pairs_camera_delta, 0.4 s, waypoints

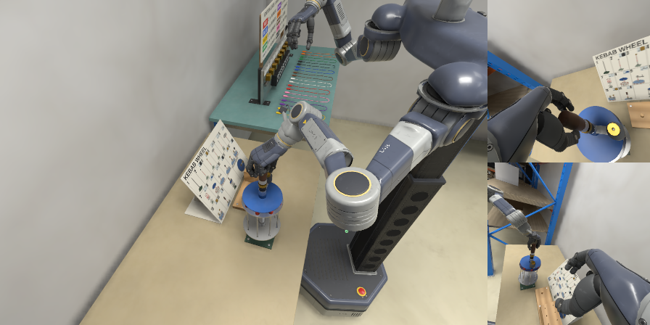R 215 -436 966, 0 94 35, -83 20 -52, 56, tips 15 11 124, 24 82 125, 7 82 126, -10 40 66, -21 39 60. L 62 28 854, 4 70 71, 98 -17 12, 36, tips 15 -22 124, 24 -73 125, 6 -72 126, -10 -40 66, -22 -39 60. Base. Camera 1753, -4 -71 -71

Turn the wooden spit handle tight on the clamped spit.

R: position x=+0 y=-1 z=+1 thumb thumb_x=+0 thumb_y=+0 thumb_z=+0 index index_x=+0 index_y=+0 index_z=+0 middle middle_x=+0 middle_y=+0 middle_z=+0 ring ring_x=+0 ring_y=+0 ring_z=-1 little little_x=+0 little_y=+0 little_z=+0 | L: position x=+1 y=-1 z=+1 rotation rx=-1.1 ry=-9.7 rz=-10.1 grip=+1 thumb thumb_x=+0 thumb_y=+0 thumb_z=+0 middle middle_x=+0 middle_y=+0 middle_z=+0 ring ring_x=+0 ring_y=+0 ring_z=+0 little little_x=+0 little_y=+0 little_z=+0 | base forward=+0 left=+0 turn_left=+0.0
